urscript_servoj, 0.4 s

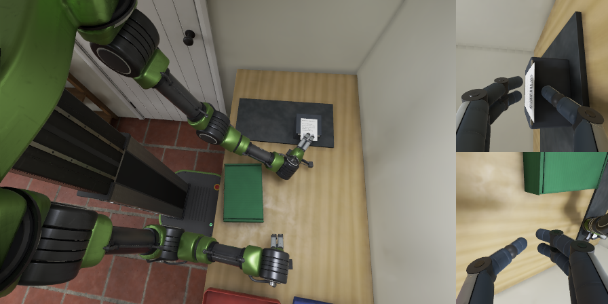R joints 1 6 104 -9 -98 -100, 530 -173 983, 9 51 -85, -20 85 49, 13, tips 0 -15 145, 12 14 147, -12 15 147. L joints -13 21 46 -46 -62 95, 646 299 889, 48 86 -14, -7 -12 -99, 26, tips 0 22 145, 12 -21 146, -12 -21 146. Torso joints 752. Base. Camera 421 -164 1881, -13 33 -93, 99 15 -9
servoj([0.0171, 0.1132, 1.8105, -0.1505, -1.7189, -1.7423]) # right
rq_move(230) # right
set_thumb([0.000, -0.015, 0.145]) # right
set_index([0.012, 0.014, 0.147]) # right
set_middle([-0.012, 0.015, 0.147]) # right
servoj([-0.2260, 0.3745, 0.7952, -0.8111, -1.0872, 1.6498]) # left
rq_move(202) # left
set_thumb([0.000, 0.022, 0.145]) # left
set_index([0.012, -0.021, 0.146]) # left
set_middle([-0.012, -0.021, 0.146]) # left
set_torso([0.752])
set_base([0.000, 0.000, 0.0000])

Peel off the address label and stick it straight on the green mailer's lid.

rq_move(229) # right
set_thumb([0.000, -0.016, 0.145]) # right
set_middle([-0.012, 0.014, 0.147]) # right
rq_move(230) # left
set_thumb([0.000, 0.014, 0.145]) # left
set_index([0.012, -0.013, 0.147]) # left
set_middle([-0.012, -0.015, 0.146]) # left
set_base([0.000, 0.000, 0.0001])
